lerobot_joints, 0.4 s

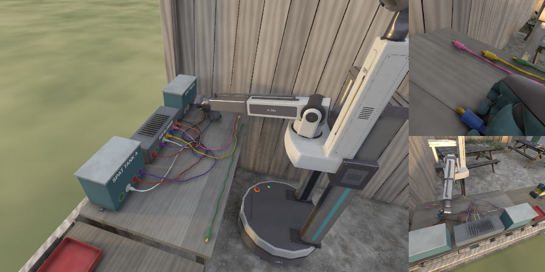R joints 17 77 220 -31 -102 167, 610 -308 -1, 10 -40 -91, -99 -9 -7, 10, tips 17 27 104, 17 68 105, 6 36 86, -8 31 78, -18 32 70. Torso joints 662. Base. Camera 410 1046 902, 15 -77 -62, -98 -21 2
{"j1.pos": 17.4, "j2.pos": 76.9, "j3.pos": 220.3, "j4.pos": -31.4, "j5.pos": -101.5, "j6.pos": 167.0, "grip.pos": 11, "thumb_x.pos": 17.4, "thumb_y.pos": 27.1, "thumb_z.pos": 103.9, "index_x.pos": 17.5, "index_y.pos": 68.1, "index_z.pos": 105.0, "middle_x.pos": 6.4, "middle_y.pos": 36.2, "middle_z.pos": 86.2, "ring_x.pos": -8.3, "ring_y.pos": 31.5, "ring_z.pos": 78.0, "little_x.pos": -18.1, "little_y.pos": 32.2, "little_z.pos": 70.1, "t1.pos": 661.8, "forward.pos": 0.0, "left.pos": 0.0, "turn_left.pos": 0.0}

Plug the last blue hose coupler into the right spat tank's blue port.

{"j1.pos": 17.5, "j2.pos": 76.6, "j3.pos": 220.9, "j4.pos": -31.4, "j5.pos": -101.2, "j6.pos": 167.1, "grip.pos": 11, "thumb_x.pos": 17.4, "thumb_y.pos": 28.2, "thumb_z.pos": 103.9, "index_x.pos": 17.2, "index_y.pos": 68.0, "index_z.pos": 105.0, "middle_x.pos": 5.9, "middle_y.pos": 36.0, "middle_z.pos": 86.1, "ring_x.pos": -9.1, "ring_y.pos": 30.7, "ring_z.pos": 77.4, "little_x.pos": -17.8, "little_y.pos": 32.2, "little_z.pos": 70.4, "t1.pos": 661.7, "forward.pos": 0.0, "left.pos": 0.0, "turn_left.pos": 0.0}
